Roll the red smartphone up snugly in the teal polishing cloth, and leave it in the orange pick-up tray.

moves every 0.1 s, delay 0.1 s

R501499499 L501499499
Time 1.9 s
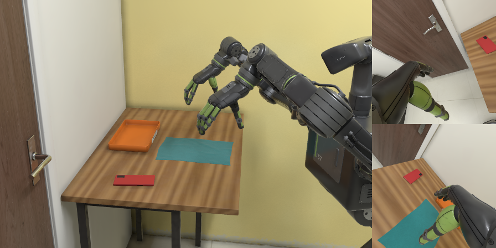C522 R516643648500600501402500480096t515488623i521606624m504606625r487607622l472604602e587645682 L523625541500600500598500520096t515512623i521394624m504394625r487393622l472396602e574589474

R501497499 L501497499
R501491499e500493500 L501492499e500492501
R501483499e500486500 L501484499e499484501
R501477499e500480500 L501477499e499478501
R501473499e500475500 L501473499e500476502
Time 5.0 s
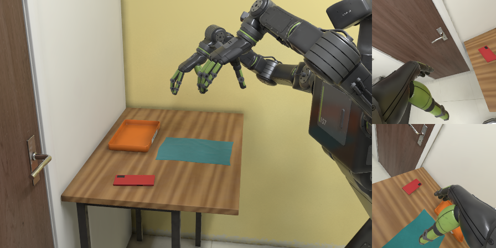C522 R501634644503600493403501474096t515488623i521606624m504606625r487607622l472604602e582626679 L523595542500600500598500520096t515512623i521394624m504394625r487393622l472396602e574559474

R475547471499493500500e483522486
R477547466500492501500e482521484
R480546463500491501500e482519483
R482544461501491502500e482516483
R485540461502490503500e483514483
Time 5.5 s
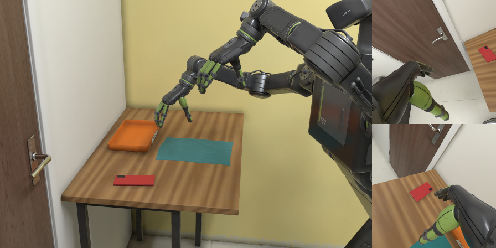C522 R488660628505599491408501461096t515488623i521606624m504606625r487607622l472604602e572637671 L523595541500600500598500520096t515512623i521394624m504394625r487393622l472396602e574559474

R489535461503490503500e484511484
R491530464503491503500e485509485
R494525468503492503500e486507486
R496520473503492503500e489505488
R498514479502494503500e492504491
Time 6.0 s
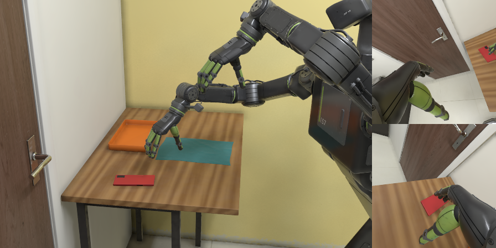C522 R481679609502600497416500445096t515488623i521606624m504606625r487607622l472604602e564643662 L523595541500600500598500520096t515512623i521394624m504394625r487393622l472396602e574559474

R499509485501496502500e494503493
R500504492501498501500e497502496
Re498500498
R501499499
hold
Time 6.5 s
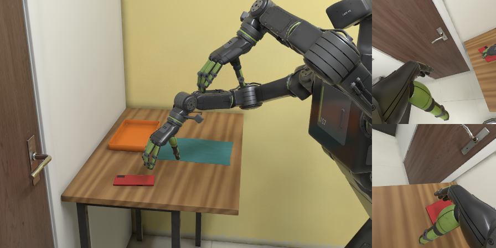C522 R480684602500600500420500440096t515488623i521606624m504606625r487607622l472604602e561644659 L523595541500600500598500520096t515512623i521394624m504394625r487393622l472396602e574559474

hold
hold
hold
R502497499
hold
R502497499
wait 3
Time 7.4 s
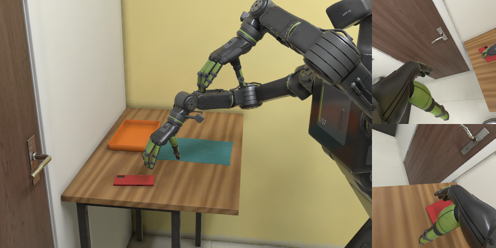C522 R480684602500600500420500440096t515488623i521606624m504606625r487607622l472604602e561644659 L523595541500600500598500520096t515512623i521394624m504394625r487393622l472396602e574559474

B502497496
B506489485
B512478471
B517466457
B522457446
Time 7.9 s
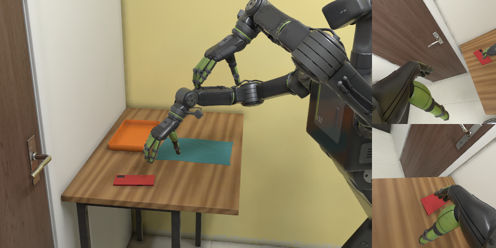C522 R479683615499600500417500445096t515488623i521606624m504606625r487607622l472604602e562644666 L519595551500600501599500515096t515512623i521394624m504394625r487393622l472396602e567559481

B525450437
B527446430
B527443428
B526444429
B525447432
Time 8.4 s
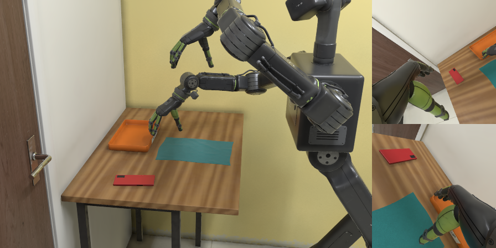C522 R480684677500600500406500467096t515488623i521606624m504606625r487607622l472604602e574644703 L503595606500600500599500490096t515512623i521394624m504394625r487393622l472396602e535559522

B523453439
B520461450
B515470462
B510481475
hold
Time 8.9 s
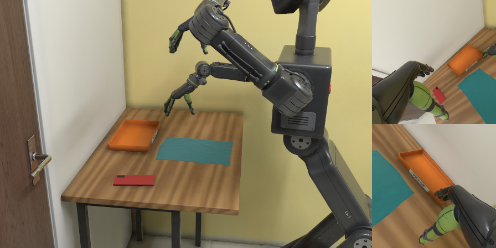C522 R493684723500600499401500485096t515488623i521606624m504606625r487607622l472604602e591644733 L502595650500600500596500471096t515512623i521394624m504394625r487393622l472396602e515559563

hold
hold
hold
hold
hold
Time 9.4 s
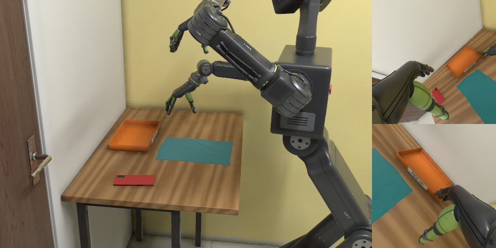C522 R494683724500600500401500486096t515488623i521606624m504606625r487607622l472604602e593644735 L502595649500600501596500470096t515512623i521394624m504394625r487393622l472396602e514559566

hold
hold
hold
hold
hold
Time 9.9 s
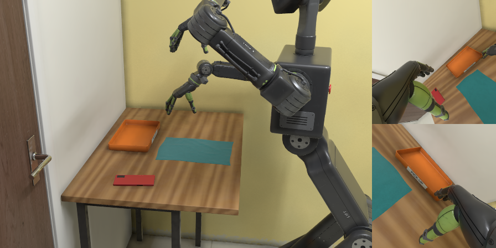C522 R494683724500600500401500486096t515488623i521606624m504606625r487607622l472604602e593644735 L502595650500600500595500470096t515512623i521394624m504394625r487393622l472396602e514559567

Lr500502500
Li501500500m501500500r500520501l501508504
Li502500500r501551487l503537506
Li502500500m502500500r502561457l507561486
Lr502540448l506551460
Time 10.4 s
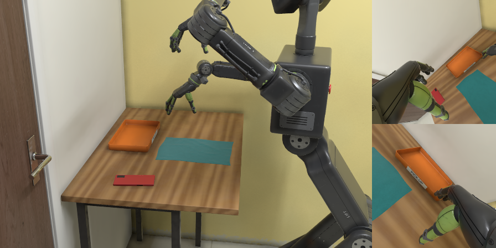C522 R494684725500600500401500486096t515488623i521606624m504606625r487607622l472604602e593644735 L502595651500600500595500470096t515512623i523395624m505394625r488435615l474423609e514559567

Lr502513465l504524457
Lr501501488l500503472
Ll500500492
Lr500499496l500500496
Rr500499500
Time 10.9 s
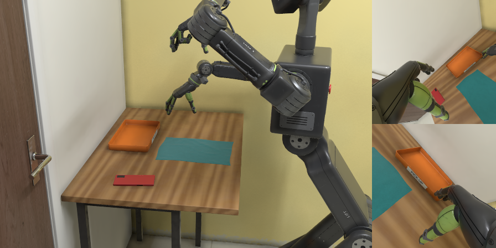C522 R494684725500600500401500486096t515488623i521606624m504606625r487607622l472604602e593644735 L502595650500600500595500470096t515512623i523394624m506394625r490460570l479461562e514559567

Ri501500500m501500500r500480501l501492504 Lr500500498
Ri502500500m502500500r501448487l503463506 Lr500500499
Ri502500500r502438457l507439486
Rr502461448l506449460
Rr502488463l504476457
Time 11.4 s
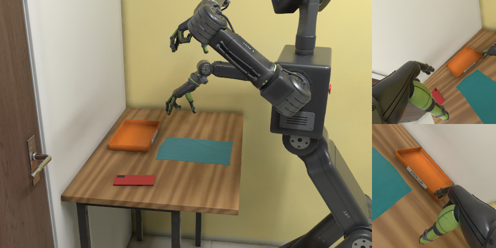C522 R494683725500600500401500486096t515488623i523605624m506606625r489543592l477550598e593644735 L502595650500600500595500470096t515512623i523394624m506394625r490460566l479461560e514559567

Rr501499488l500497472
Rr500500498l500500492
Rr500500497l500500496 L500500498500499500500t500495501i500507501m500505500
Rr500500498 L497507495500496500500i500508501
Rr500500498 L493515491500492500500t500495501m500505500
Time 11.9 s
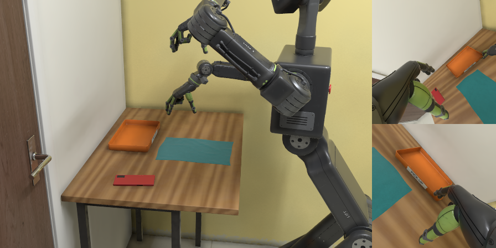C522 R494683725500600500401500486096t515488623i523606624m506606625r490540568l479539561e593644735 L502595650500600500596500472096t515509624i523399625m506397625r490460566l479461560e514559567

L488522487500487500500t500497501i501500500m500501500
L485527485500484500500t500492501i500503500m500503500r500500499l500499499
L484530484500482500500t500498500i501500500r499500500
L485531483500482500500t500496501i500503501m500503501
L484531483500482501500t500503499i500498500m500501500r500500501l501500501
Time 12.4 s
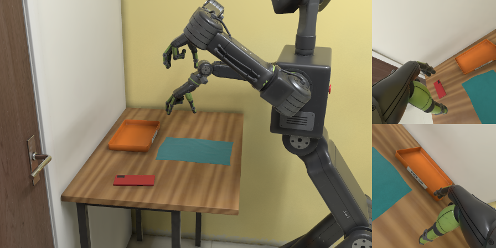C522 R494684725500600500401500486096t515488623i523606624m506606625r490540567l478539560e593644735 L494610644500600500600500498085t515502625i524403625m506401625r490460566l478461559e511562566

L484530483500482501500i500499500
L484530484500482500500t500502499
L484531484500482500500
L484531484499482500500
L484530483499482500500
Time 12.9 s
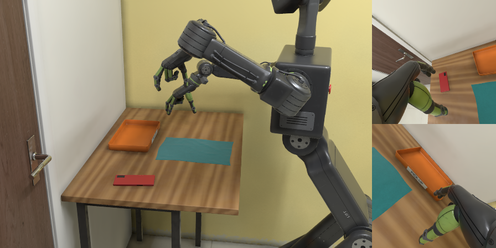C522 R494683725500600500401500486096t515488623i523606624m506606625r490540567l478539560e593644735 L485627636500600500595500531087t515504624i524402626m506402625r490460567l479461560e507569566

L484530483500482500500
L484530483500482501500
L484530484500482501500
L485531484500483500500
L485531484500483500500e494517505
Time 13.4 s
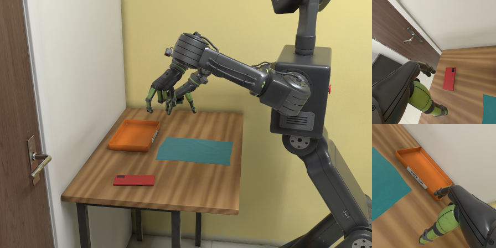C522 R494683725500600500401500486096t515488623i523606624m506606625r490540567l478539560e593644735 L476644627500600500579500561087t515504624i524402626m506402625r490460567l479461560e502578568

L484531483500482500500
L484530484500482500500
L484530484500482501500
L484530484500482501500
L484530484500482500500
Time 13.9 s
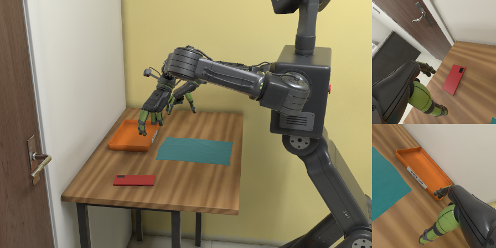C522 R494683725500600500401500486096t515488623i523606624m506606625r490540567l478539560e593644735 L467661619500600500555500584087t515504624i524402626m506402625r490460567l479461560e499588570

L484531484500482500500
L484531484500482501500
L484530483500483501500
L485530484500483500500
L486530485500483500500
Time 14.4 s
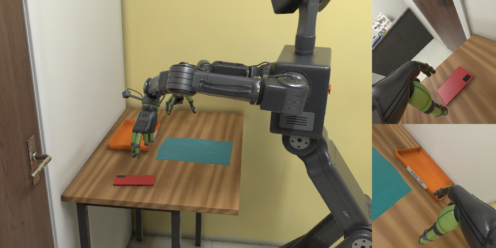C522 R494683725500600500401500486096t515488623i523606624m506606625r490540567l478539560e593644735 L458678611500600499524501597087t515504624i524402626m506402625r490460567l479461560e497601573

L487530486500485501500
L490528489500489501500
L494525492500492500500
L497523496
L500520498
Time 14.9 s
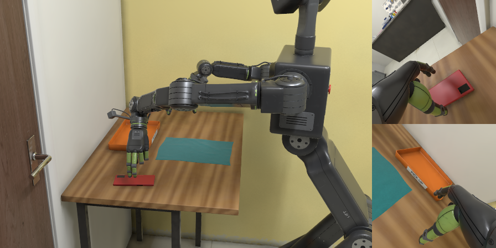C522 R494683725500600500401500486096t515488623i523606624m506606625r490540567l478539560e593644735 L452693606501600499502501600087t515504624i524402626m506402625r490460567l479461560e498615578

L501511499
L501503499500500501500
hold
hold
hold
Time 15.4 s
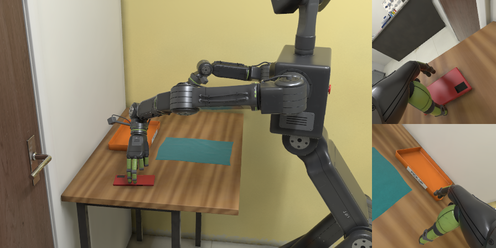C522 R494684725500600500401500486096t515488623i523606624m506606625r490540567l478539560e593644735 L452698606500600499502501600087t515504624i524402626m506402625r490460567l479461560e498619580

hold
L501498498
L501497497
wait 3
L501503500
L500511500500499500500
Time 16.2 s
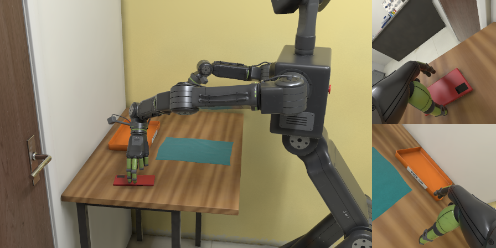C522 R494683725500600500401500486096t515488623i523606624m506606625r490540567l478539560e593644735 L452697605500600499502501600087t515504624i524402626m506402625r490460567l479461560e498619579

L499515499
L499515498
L500512499
L501509499
L502508499
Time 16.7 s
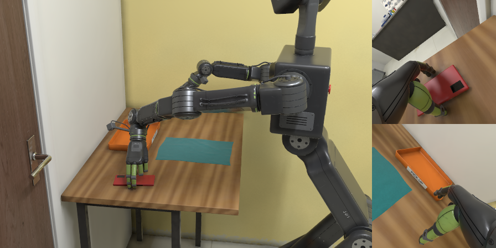C522 R494683725500600500401500486096t515488623i523606624m506606625r490540567l478539560e593644735 L451704606500600499501501600087t514504624i524402626m506402625r490460567l479461560e500624582

Lm501500501
hold
L502507499
Lt501487501i500511500m501513501
L502506499
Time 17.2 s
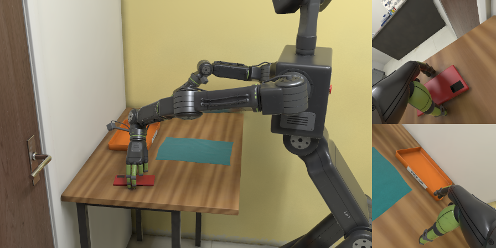C522 R494683725500600500401500486096t515488623i523606624m506606625r490540567l478539560e592644735 L451704606500600499501501600087t514505624i524402626m506402625r490460567l479461560e500624583

Lt501486501i500510500
Lt501487500i500510499m500512500
Lt501487500i500504500m500511500
Lt501487500i500498500m500505500
Lt501499500m500505500
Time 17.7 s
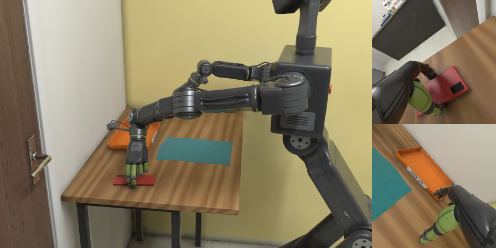C522 R494683725500600500401500486096t515488623i523606624m506606625r490540567l478539560e592644735 L451703606500600499501501600069t514499624i524416625m507414625r490460567l479461560e500624583

L502506498m500501500
Lt501488501i499507500m500505500r500500498l500500499
Lt501476499i499512499m499509499r500500497l500500497
Lt502467497i499516498m499513498r500500497
Li499514499r500500497l501500497
